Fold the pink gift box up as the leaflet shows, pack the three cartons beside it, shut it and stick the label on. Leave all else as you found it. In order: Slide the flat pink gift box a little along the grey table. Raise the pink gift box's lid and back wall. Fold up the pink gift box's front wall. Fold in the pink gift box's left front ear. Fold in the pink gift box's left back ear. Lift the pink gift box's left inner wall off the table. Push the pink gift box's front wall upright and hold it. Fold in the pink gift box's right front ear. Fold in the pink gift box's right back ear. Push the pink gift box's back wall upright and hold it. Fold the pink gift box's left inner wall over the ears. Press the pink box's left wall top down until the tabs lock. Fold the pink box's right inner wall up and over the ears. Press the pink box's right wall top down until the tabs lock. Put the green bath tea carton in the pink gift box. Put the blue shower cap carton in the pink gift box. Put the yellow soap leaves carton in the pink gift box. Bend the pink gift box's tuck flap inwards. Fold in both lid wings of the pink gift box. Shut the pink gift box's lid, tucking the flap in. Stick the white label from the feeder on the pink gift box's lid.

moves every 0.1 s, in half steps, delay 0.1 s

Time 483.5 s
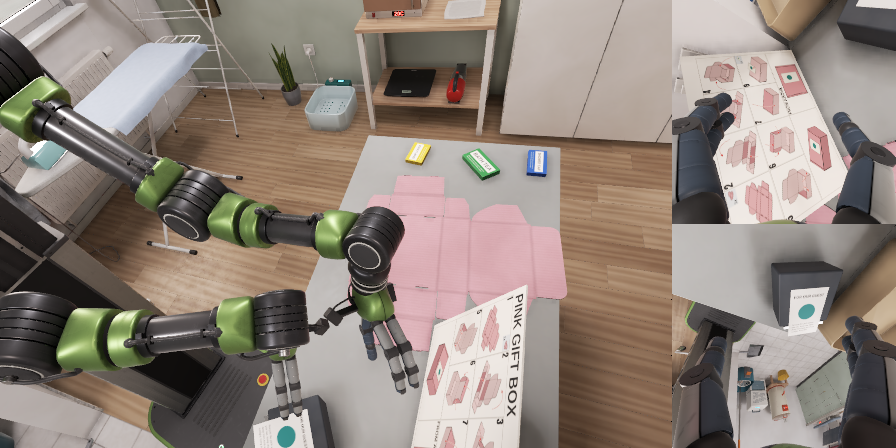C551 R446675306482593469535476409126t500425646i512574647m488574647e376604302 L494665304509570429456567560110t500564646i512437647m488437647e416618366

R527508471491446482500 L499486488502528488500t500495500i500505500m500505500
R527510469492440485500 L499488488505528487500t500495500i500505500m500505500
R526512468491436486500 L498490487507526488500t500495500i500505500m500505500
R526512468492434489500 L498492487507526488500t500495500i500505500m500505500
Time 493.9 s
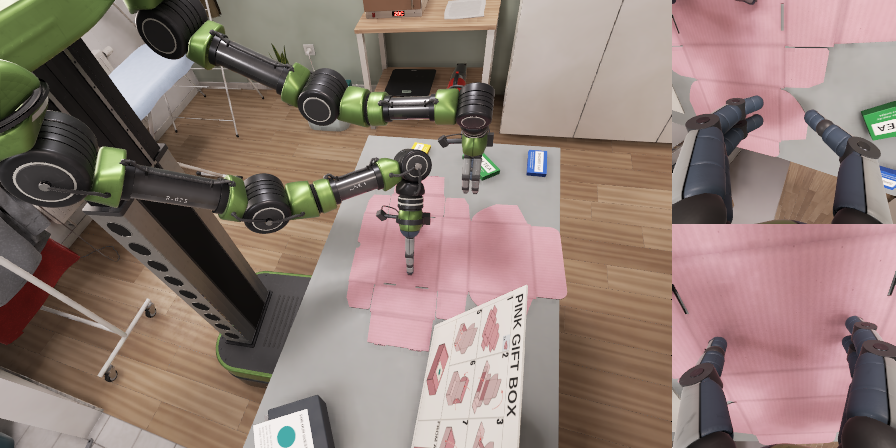C551 R515715396501600500523500597126t500425646i512574647m488574647e435648389 L557693425495596471531529591045t500532645i512469647m488469647e471630452

R498506499
R496508500
R496510500
R496510500
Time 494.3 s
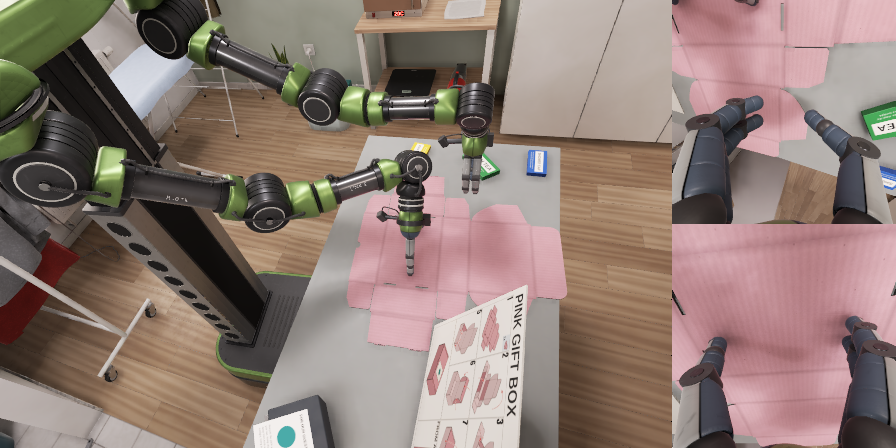C551 R515716396501600500523500597126t500425646i512574647m488574647e436647389 L557693425495596471531529591045t500532645i512469647m488469647e471630452

R496510498
R498510499
R496510498
R496498498
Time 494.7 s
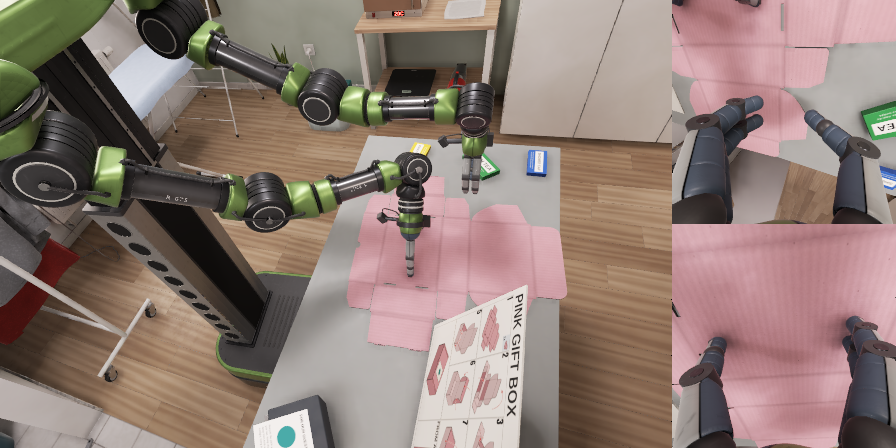C551 R515718396501600500523500597126t500425645i512574647m488574647e436647389 L557693425495596471531529591045t500532645i512469647m488469647e471630452

hold
hold
hold
R496498500
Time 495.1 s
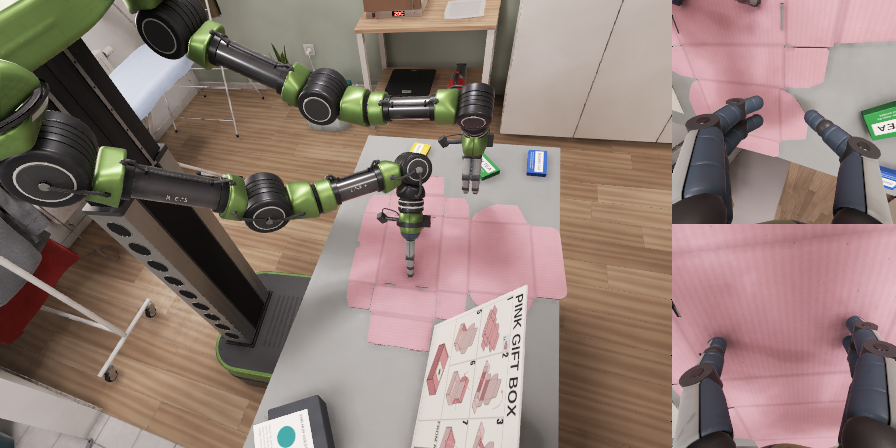C551 R515717396501600500523500597126t500425645i512574646m488574647e436647389 L557693425495596471531529591045t500532645i512469647m488469647e471630452

hold
hold
R498504499
R498508499
hold
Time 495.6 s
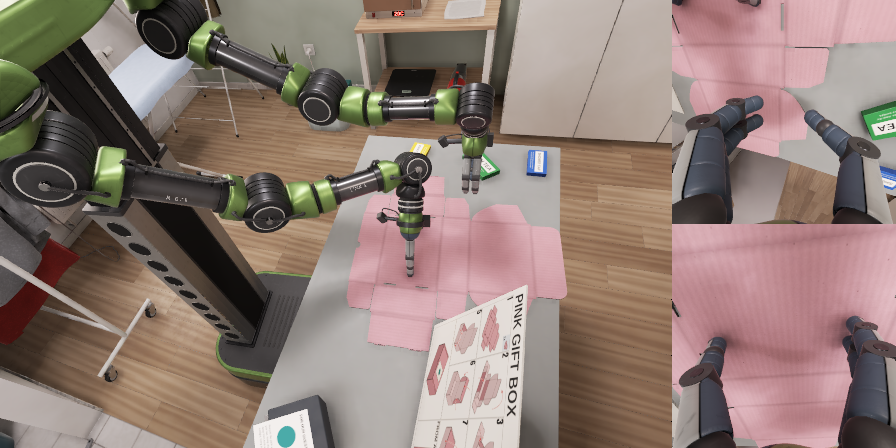C551 R515717396501600500523500597126t500425645i512574646m488574647e436647390 L557693425495596471531529591045t500532645i512469647m488469647e471630452

hold
hold
hold
R479506505
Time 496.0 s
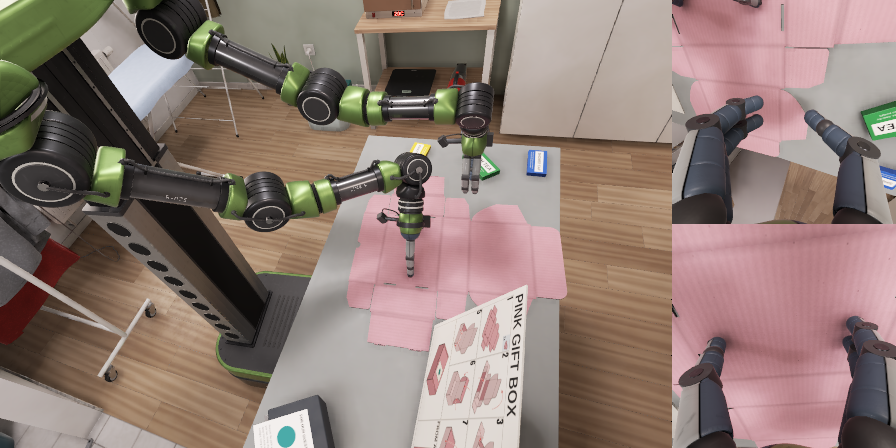C551 R515718396501600500523500597126t500424645i512574646m488574646e436647390 L557693425496596471531529591045t500532645i512469647m488469647e471630452

R452506513500502500500
R425508522499502497500t500502500
R409506527497502492500t500502501i500499501
R402508528495500484500i500498501
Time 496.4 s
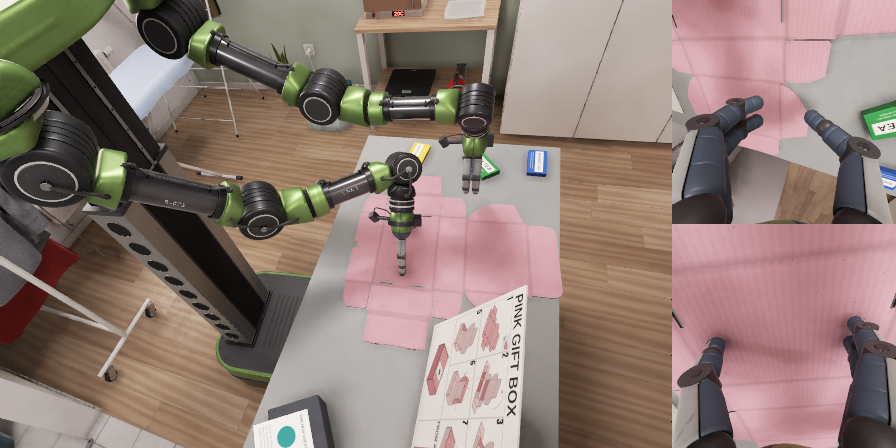C551 R508718399503600500524499597126t500424645i512575646m488575646e430653389 L557693425495596471531529591045t500532645i512469647m488469647e471630452

R400508527494498477500t500503502m500499501
R419508521496498478500
R449508512498498486500i500495502
Rm500499500
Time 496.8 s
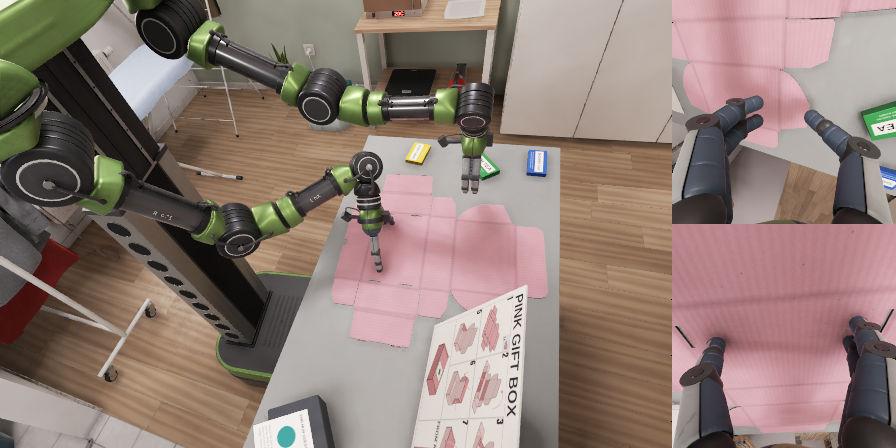C551 R494718403516599497524499597126t500424645i512577646m488574647e412666388 L556693425495596471531529591045t500532645i512469647m488469647e471630452

R491508500t500504501i500494502
Ri500494502
Rt500505502
R494504499i500493503m500501500
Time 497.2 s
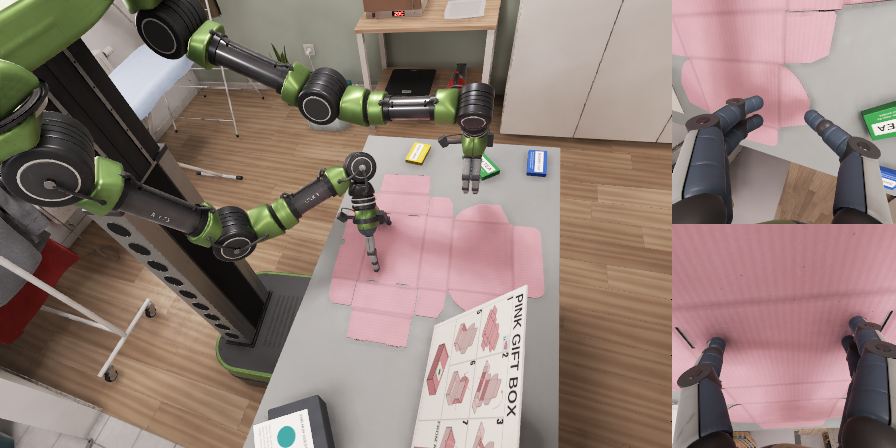C551 R493718403517598497523498597126t500424645i512577645m488573647e408667387 L557693425495596471531529591045t500532645i512469647m488469647e471630452

R498492499i500492503
R510482494501500503500t500505502
R549476485502502510500i500492503
R584478474503502520500t500501501i500498501
R604488469504502522500t500498499i500503499
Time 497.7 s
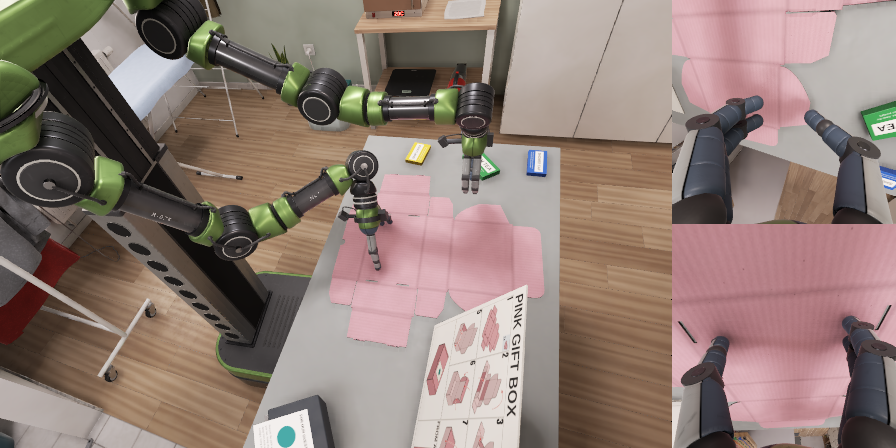C551 R495716402515599498523499597126t500428647i512570648m488574647e411666387 L557693425495596471531529591045t500532645i512469647m488469647e471630452

R603500468504502522500t500497499i500505499
R582510473504502518500i500504499
R550516483i500502499
R518518491
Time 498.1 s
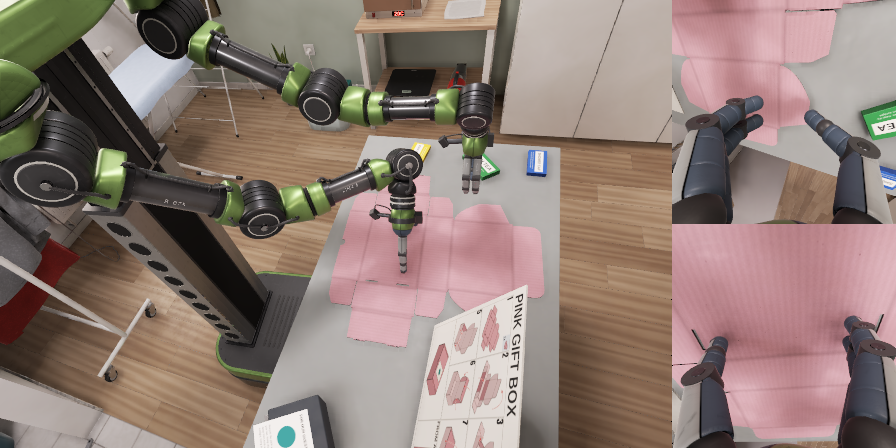C551 R513715397502600500525500597126t500426646i512573647m488574647e433650390 L557693425495596471531529591045t500532645i512469647m488469647e471630452

R502516496
R497510496
Ri500501500
Rm500499500
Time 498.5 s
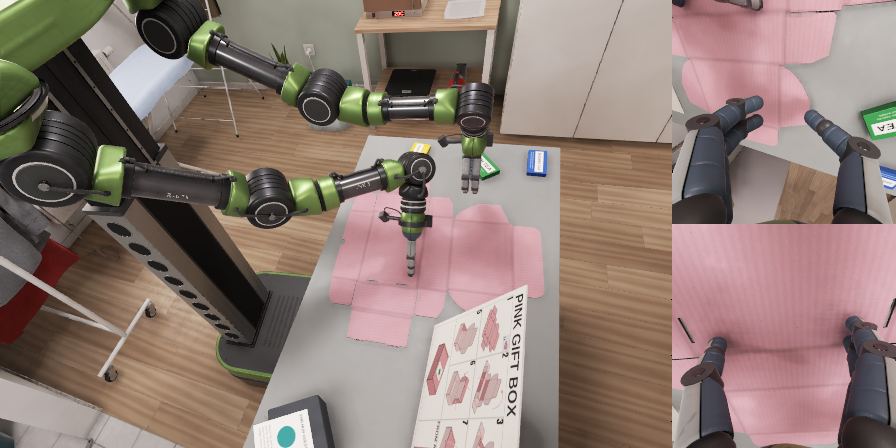C551 R515718397500600500525500597126t500425646i512574647m488575647e438644390 L556693425496596471531529591045t500532645i512469647m488469647e471631452

R496508498
hold
Rm500498500
Rt500500499
R488506501
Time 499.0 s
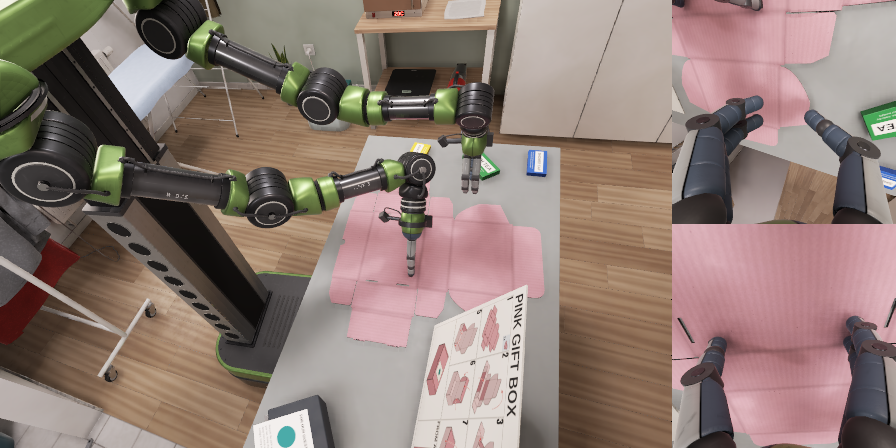C551 R516718397500600500525500597126t500425646i512574647m488575646e438644390 L557693425496596471531529591045t500532645i512469647m488469647e471630452

R480504503
R469504507m500498501
R459504510i500499499
R453504512t500501501i500499500
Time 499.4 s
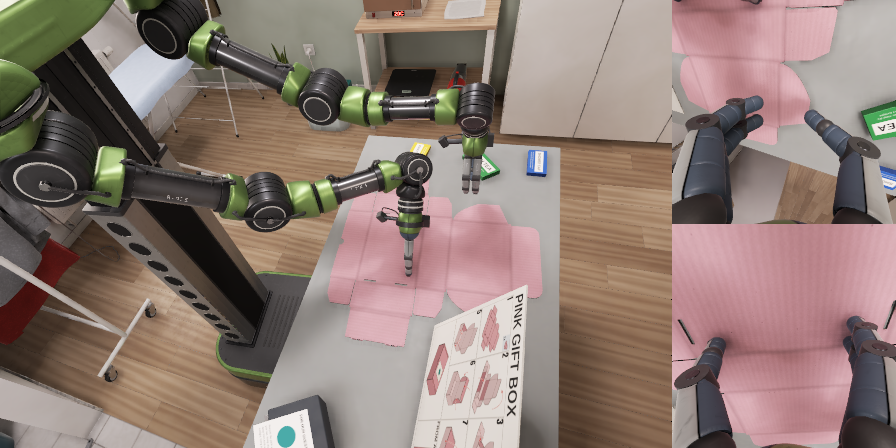C551 R514718397500600501525499597126t500424644i512575646m488574646e436647390 L557693425495596471531529591045t500532645i512469647m488469647e471630452

R453504512m500498501
R458504512
R463504510499500502500
R474504507t500502501i500498500
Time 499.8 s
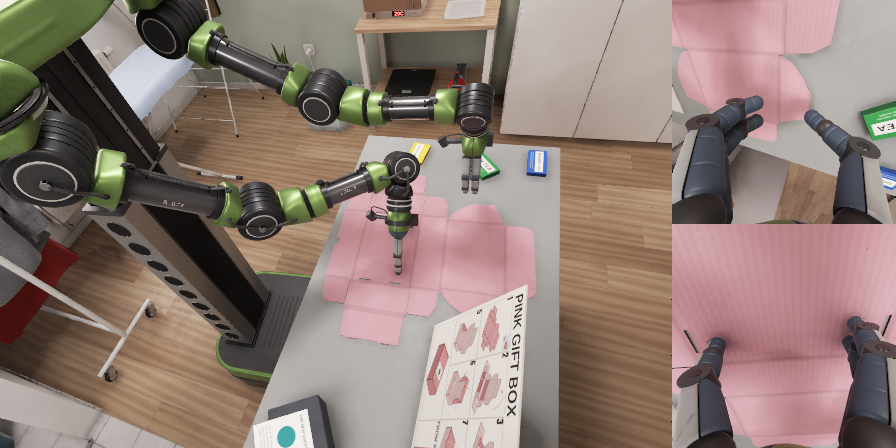C551 R507718399501600500525499597126t500424645i512575646m488574646e430653389 L557693425495596471531529591045t500532645i512469647m488469647e471630452

Ri500498501m500499501
Rt500502502
Ri500498501
hold
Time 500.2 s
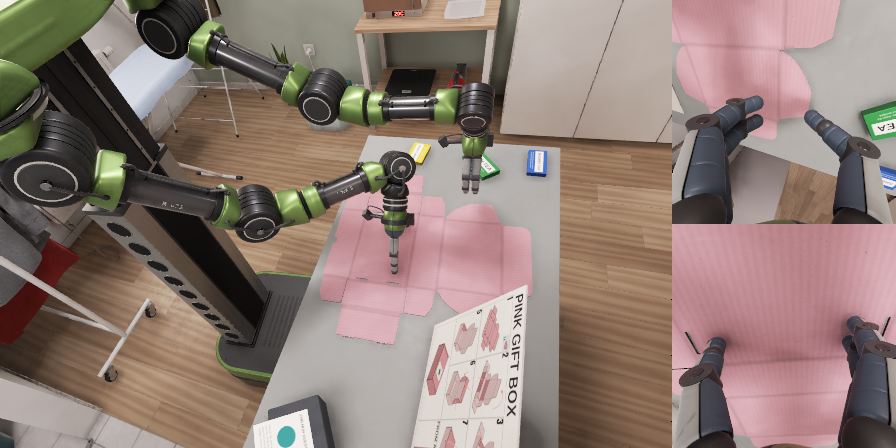C551 R505718400500600500525500597126t500424645i512575646m488574647e427655389 L557693425495596471531529591045t500532645i512469647m488469647e471630452

Ri500498501
R492500498503496499500t500503501
R492490498507490495500t500503500
R492476498513484489500
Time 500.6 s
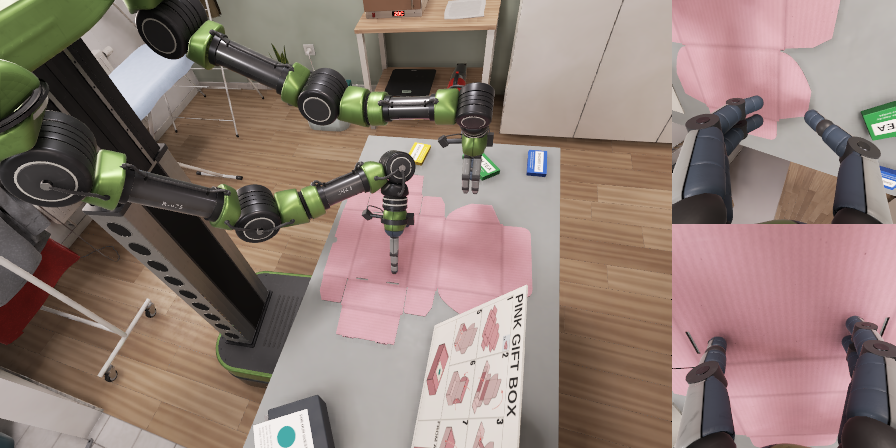C551 R505717400500600501524499597126t500425646i512574647m488573647e427655389 L557693425495596471531529591045t500532645i512469647m488469647e471630452

R492462498517480484500i500501500m500501500
R493458496517482484500t500500499
R495470497t500498499m500501499
hold
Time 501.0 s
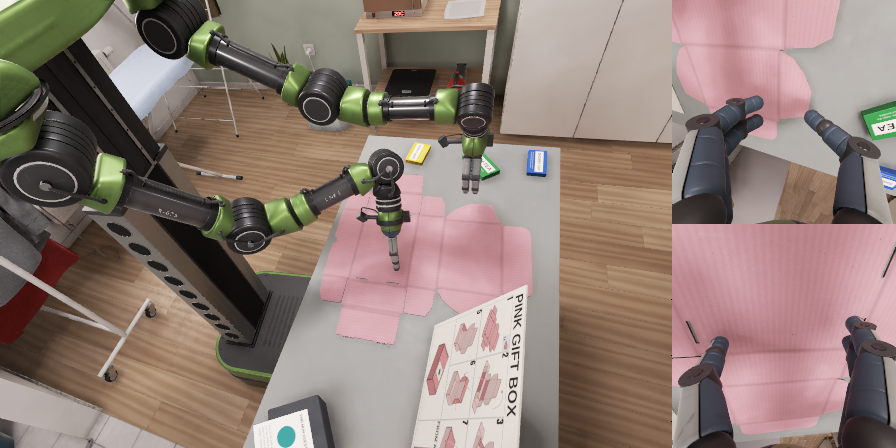C551 R505712400508599510514489598126t500427646i512574647m488574647e420661386 L557693425495596471531529591045t500532645i512469647m488469647e471630452

hold
hold
hold
hold
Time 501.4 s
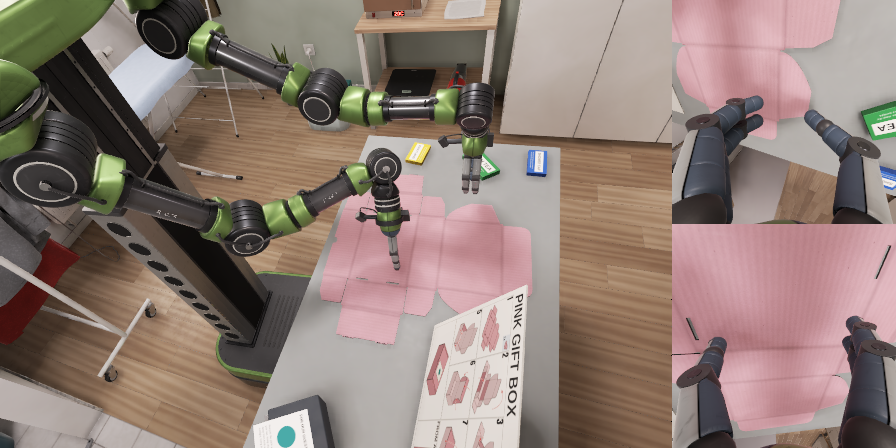C551 R505711400509599511513488598126t500425645i512574647m488574646e419662385 L557693425495596471531529591045t500532645i512469647m488469647e471630452

Lt500505502i500495501m500495501
Lt500519504i500482503m500482503
Lt500531503i500469502m500469502
Lt500536499i500467500m500467500
Lt500526497i500472497m500472497
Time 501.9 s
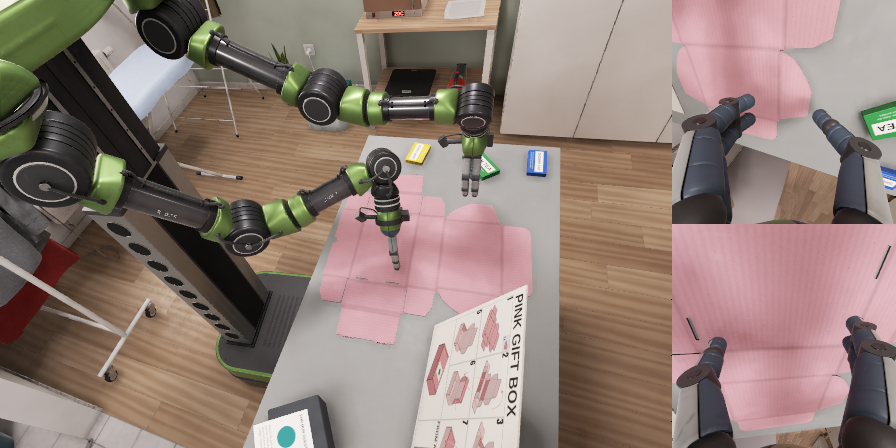C551 R505711400509599511513488598126t500425645i512574647m488574646e419662385 L557693425495596471531529591076t500547649i512454650m488454650e471630452

Lt500516496
hold
hold
R510496494498500495500t500501501m500499501 L496500500t500498499i500502499m500502499
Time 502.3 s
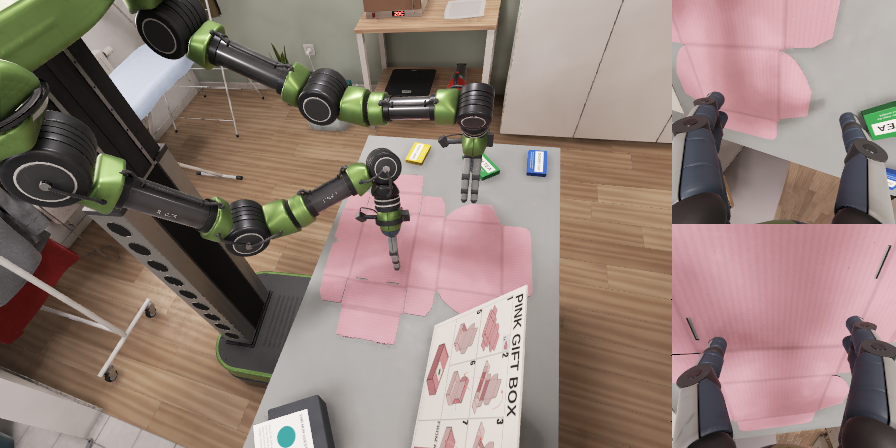C551 R505711400509599511513488598126t500425645i512574647m488574646e419662385 L557693425495596471531529591126t500574646i512427647m488427647e471630452

R524494488495502488500t500502501i500499500 L497502501501502498500t500496502i500503501m500503501
R537492486495504484500t500505502i500496501m500496501 Lt500497500i500502499m500502499
R540492485495506484500t500503500i500497500m500497500 L497504501503502499500t500495500i500503499m500503499
R538492484495506484500t500504501i500497501m500497501 L497504501503502499500t500497499i500503499m500503499
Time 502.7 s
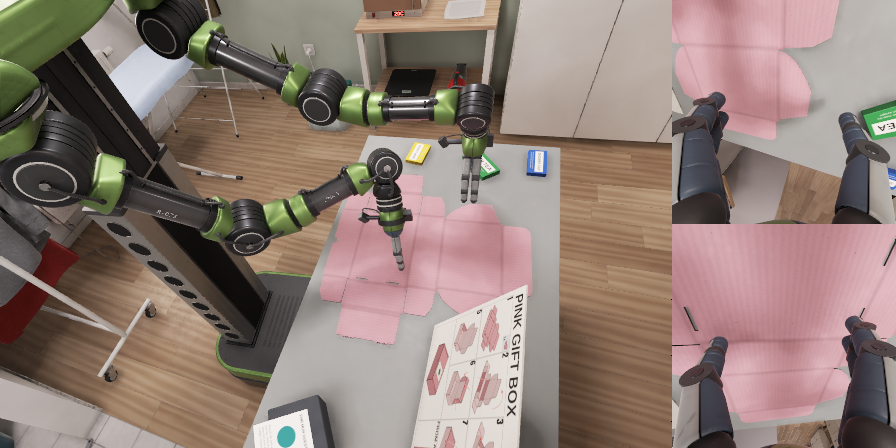C551 R508710398514599509513489599126t500427646i512573647m488573647e420661385 L557693425496596472532528591125t500572646i512429647m488429647e471631452

R536492483495506484500t500511503i500492502m500492502 L499504502503504499500t500497499i500504499m500504499
R536492483493504483500t500500499i500501500m500501500 L498504504t500496500i500505500m500505500
R538490484493504483500t500505501i500496501m500496501 L499502502502504496500t500495500i500505500m500505500
R538490484495506484500t500496497i500502498m500502498 L496504503t500495500i500505500m500505500
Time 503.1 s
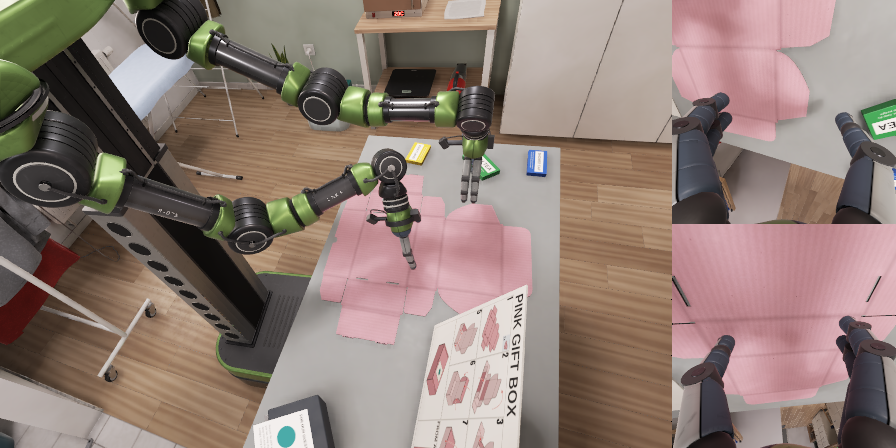C551 R515709396523597506515490598115t500435648i512567649m488567649e422660385 L557695425495596473533527590116t500567645i512434646m488434646e471630452

R535490485495506484500t500500498i500499498m500499498 L497504501504504497500t500495500i500505500m500505500
R533490484495506484500i500500498m500499498 L497504501t500496500i500505500m500505500
R532490485495506484500t500502499i500498499m500497499 L497504501503504499500t500495500i500505500m500505500
R534490486495506484500t500506501i500497501m500497501 L496504500504504497500t500495500i500505500m500505500
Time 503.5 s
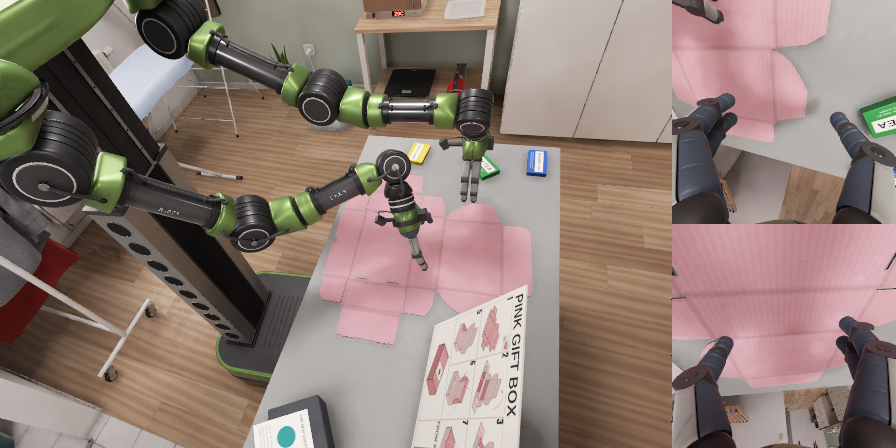C551 R522708393532595502518492598117t500433646i512567647m488567647e424659386 L557696426496597475535525590104t500561646i512440646m488440646e471630451

R534490486495506484500t500511502i500492502m500493502 L496506500t500495500i500505500m500505500
R532490485495506484500t500502500i500499500m500498500 L496506500504504497500t500495500i500506500m500506500
R531490485497504485500t500504501i500496501m500495501 L497506501t500495500i500506500m500506500
R531492485497504485500t500497499i500503499m500503499 L497506501502504496500t500495500i500506500m500506500
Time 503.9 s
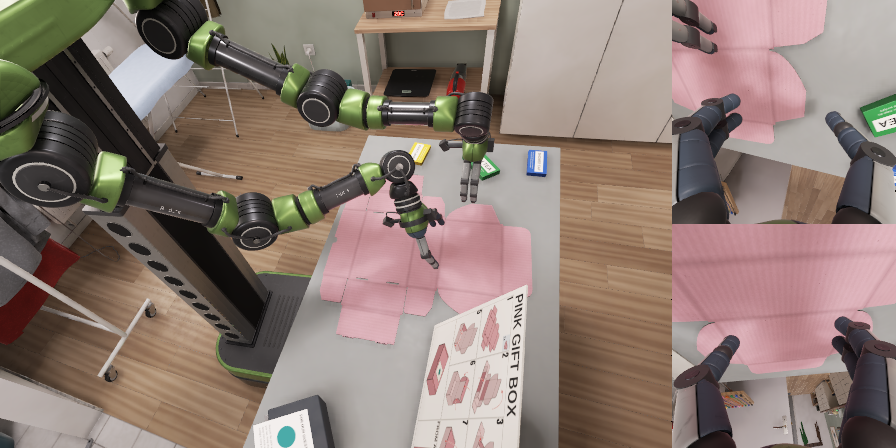C551 R529706391541591498520493598104t500441647i512562648m488561648e426657386 L558697426497597476537523590093t500556646i512446646m488446646e471630451

R531492485497504485500t500505500i500498500m500499500 L497506501502504496500t500495500i500506500m500506500
R530492486497506485500t500498499i500500499m500500499 L496508500t500495500i500506500m500506500
R528492485496504486500t500500499i500498499m500498499 L496508500503504499500t500495500i500506499m500506499
R527494487496504486500i500498499m500498499 L496510500503504499500t500495500i500505497m500505497
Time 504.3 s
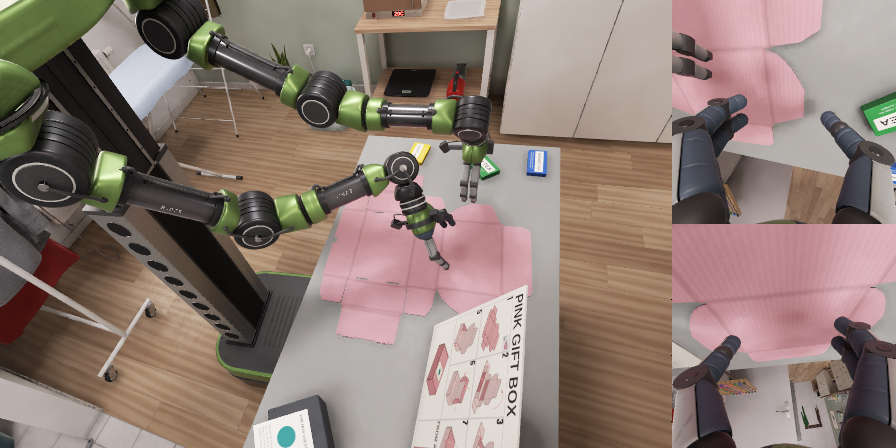C551 R535705388548587495522493597103t500442646i512562648m488561647e428656386 L558699426498597477540522589080t500550646i512453646m488453646e470631451

R527494487496504486500t500504500i500499500m500499500 L498508499502506496500t500495498i500507494m500507494
R527496487497504485500t500512501i500493501m500493501 L496510500t500495496i500505493m500505493
R524496488498504486500t500501500i500499500m500499500 L496512500502504496500t500495493i500505493m500505493
R522498489498502487500t500504500i500495500m500495500 L496512500502504496500t500495494i500504494m500504494
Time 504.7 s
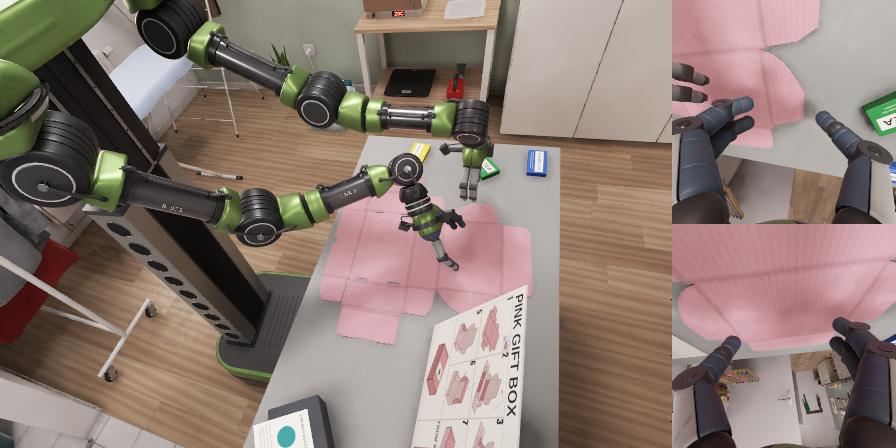C551 R540704386555583492524494597098t500444646i512559647m488559647e429654386 L558701426498598479542520588065t500544644i512461641m488461641e470632451

R519500490497502489500t500497499i500499499m500499499 L496514498501506498500t500495493i500504493m500504493
R519504490497502489500t500501500i500500499m500500499 L494516499499506497500t500495493i500504493m500504493
R518508491498502490500t500505500i500497500m500497500 L495518497499506497500t500496493i500504495m500504495
R518514491498502490500t500499500i500498500m500499500 L495528497497508496500t500496494
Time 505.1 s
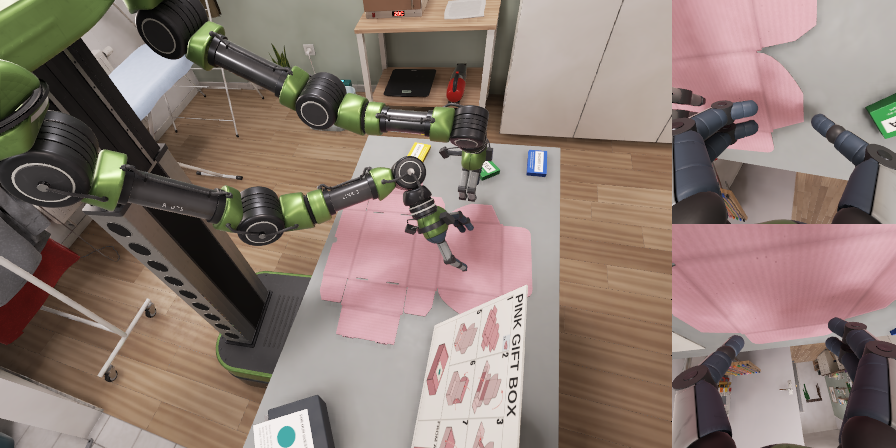C551 R544704384560579489525494597093t500446646i512556647m488555647e431653386 L558703426498598479545519587053t500537636i512467633m488467633e470632451

R518520491498502490500i500498500 L493534496496508495500t500498499i500501500m500501500
R513516493497502492500 L492528498t500495499i500504499m500504499
Lt500498499i500501500m500501500
L496502500t500497498i500502499m500502499
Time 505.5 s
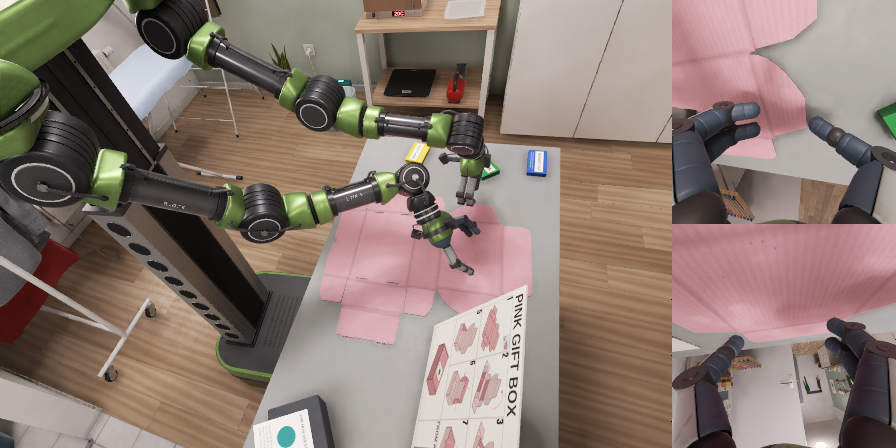C551 R548708383564576488526493596092t500445646i512554647m488554647e433651386 L558709425500597477549520585047t500533632i512469631m488469631e468634451

L496498500501502498500t500500498i500499500m500499500
hold
Lt500501500
L496496500500500500500
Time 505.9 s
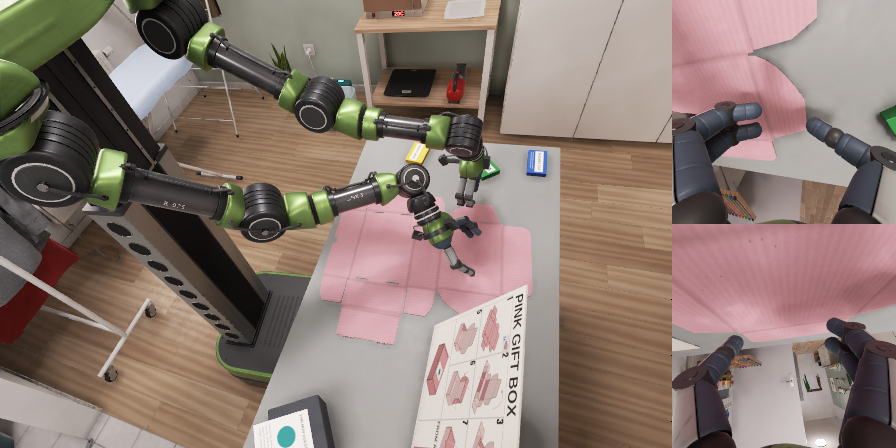C551 R548708382565575487526493596092t500445646i512554647m488554647e433651386 L558710425500597477550519584044t500531629i512470630m488470630e468635451

R497512501501500498500 L496506500498502499500
R497536501 L494520499496506498500
R497552501499500497500 L491528500496512498500
R496552500499500497500 L490520502500514500500
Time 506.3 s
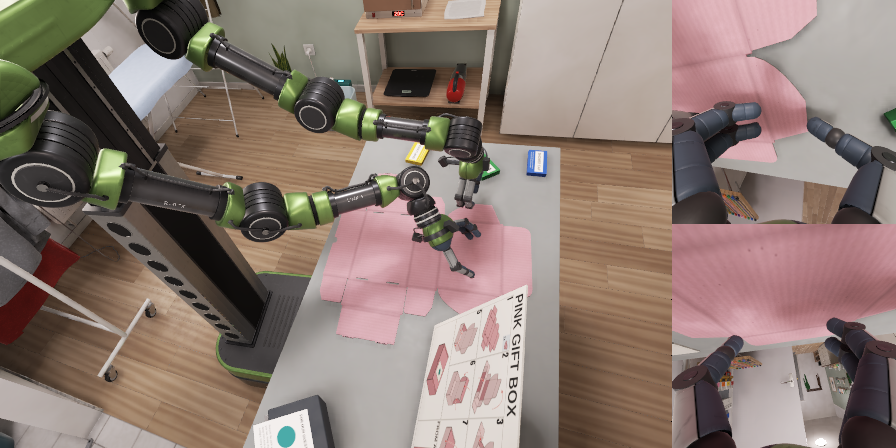C551 R548711383565575487526493596092t500445646i512554647m488554647e433651386 L557712425500597476552520583045t500532630i512470630m488470630e468635451

R496538500 L492508503502514501500
R494520499501500498500
R494510499
hold
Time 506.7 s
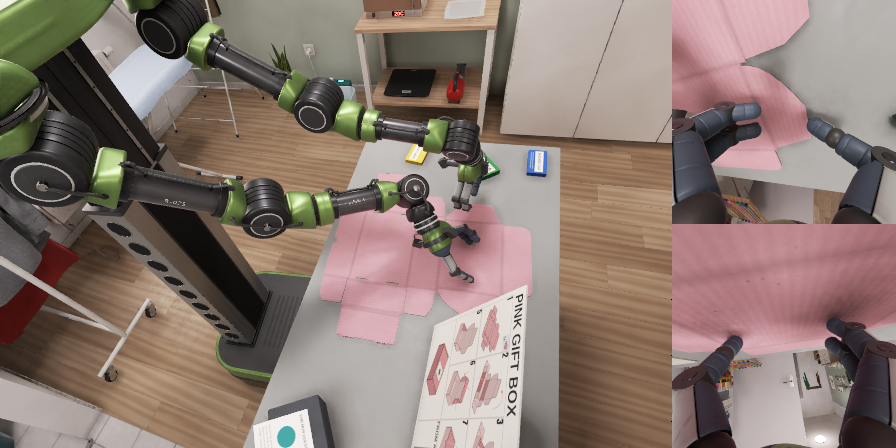C551 R548716383567573487526493596092t500444645i512554646m488554647e435649387 L557714425498597477558520579045t500532630i512470630m488470630e468635452

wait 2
Rt500501500i500501500
L498498499
Ri500501501
hold
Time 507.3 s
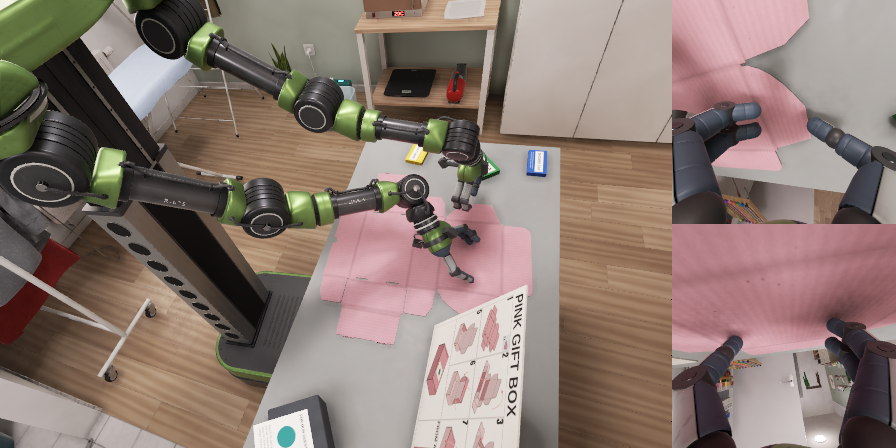C551 R548716383567573487526493596093t500444645i512554646m488554647e435649387 L557714425498597477558520579045t500532630i512470630m488470630e468635452

Ri500501501
hold
hold
R496512500t500501501 L497514501499508497500
R496514500 L493528501497516496500
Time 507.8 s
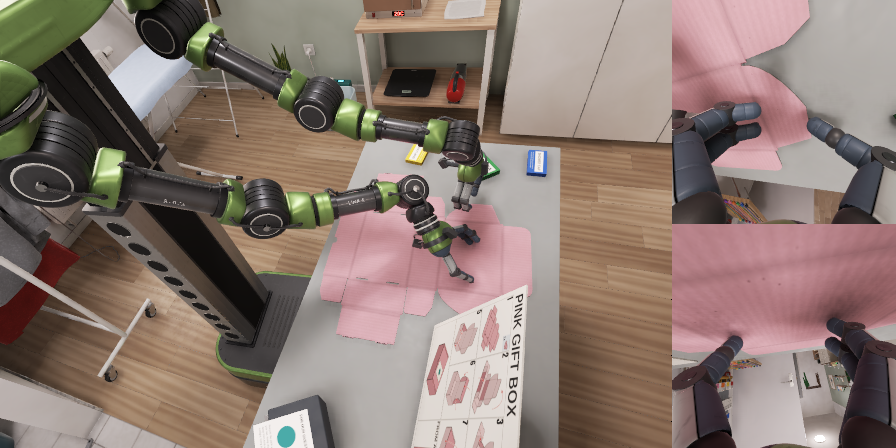C551 R548716383567573487526493596092t500445645i512554647m488554647e435649386 L557714425498597477558520579045t500532630i512470630m488470630e468635451

L491536500497518496500
Ri500502500 L492530498496516498500
R496516498501500503500 L495518493
L495508488
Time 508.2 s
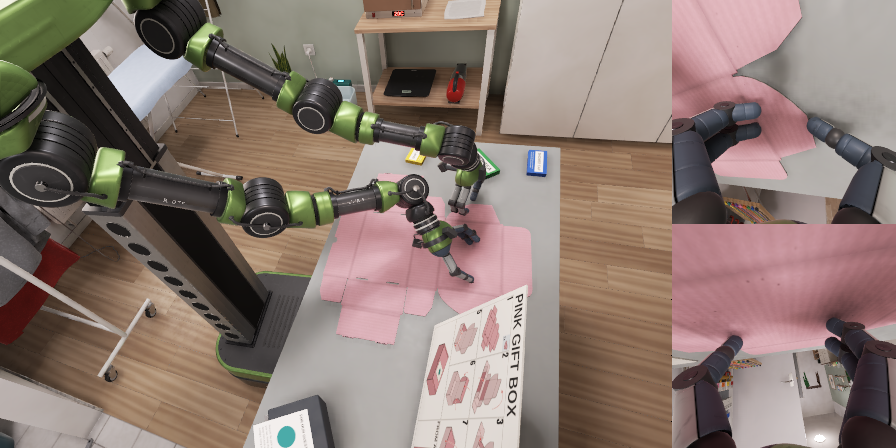C551 R548716383567573487526493596093t500444646i512553647m488554647e436648387 L556719425498597476565520574045t500532630i512470630m488470630e467636452

L495500484
R495514497501500503500t500502500 L495498484
Ri500503500 L498492483498494499500
L499484484498488499500t500497499
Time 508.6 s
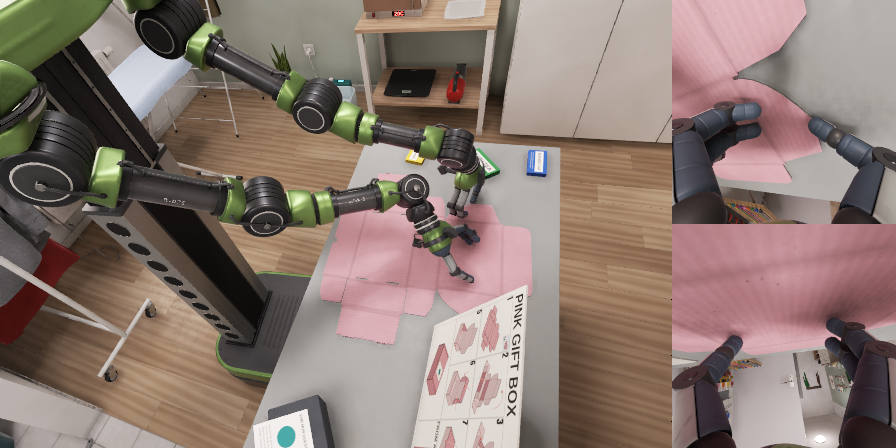C551 R548716383567573487526493596093t500444646i512553647m488554647e436648387 L555720424497597476566520572046t500533630i512470630m488470630e467636452

L499474484499484502500
L500468482501484503500t500494499
Rt500503501 L498464478501488503500
L496466478501490503500t500492498
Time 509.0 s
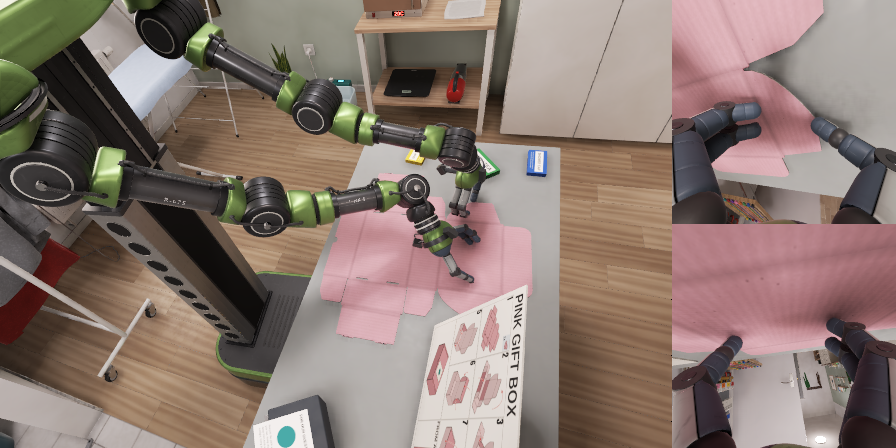C551 R548716383567574487527493596093t500444645i512554646m488554647e436648387 L555716422499597475559520578049t500536630i512470630m488470630e467635451

Ri500504500 L495466475501492503500t500491498
L494470472500494504500t500490497
Rt500504500 L492472469500496504500t500490497
L490476468t500490498
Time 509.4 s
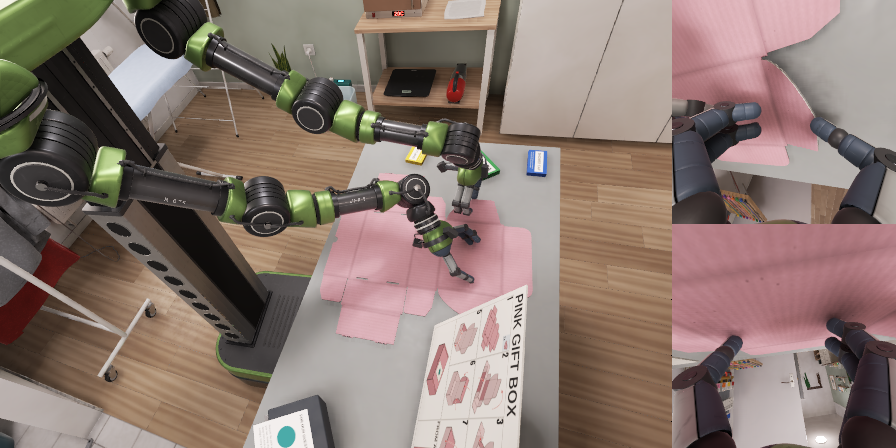C551 R548716383566574487527493596093t500444646i512554646m488554647e436648387 L555711420499597476554520582048t500535630i512470630m488470630e468634449

R494514499500500500500 L490486472496498503500
Rt500504501 L493496487494498503500t500494500i500498501m500498501
R495514502 L503504515488490505500t500497501
R495512502501498503500t500503501i500503501 L512510542481484506500t500500503i500497502m500497502
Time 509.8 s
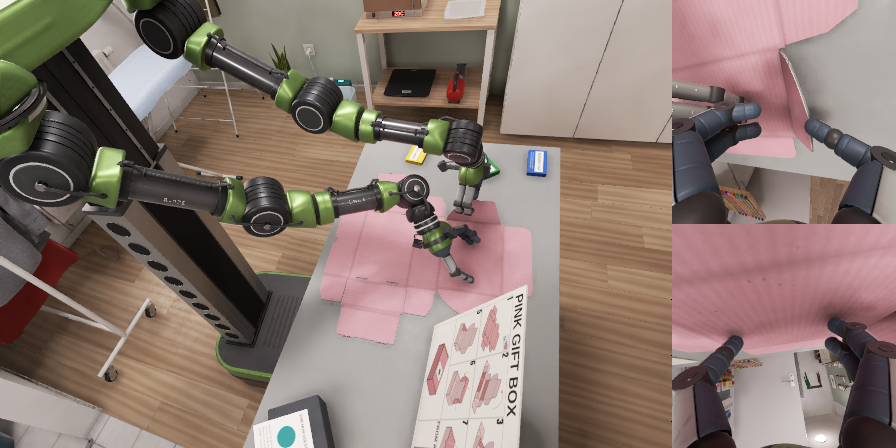C551 R548716382567573487527493596092t500445645i512555646m488554647e436648387 L555706416499597475552522582042t500529628i512470630m488470630e468632447

R495506502 L518522557468476506500t500501503
R495498502503500504500i500502501 L520530556455474504500t500504502
R495482502503502504500 L513540541444472502500t500505501
R491462500506506505500t500503500i500499500m500498500 L506542523439476500500t500505500
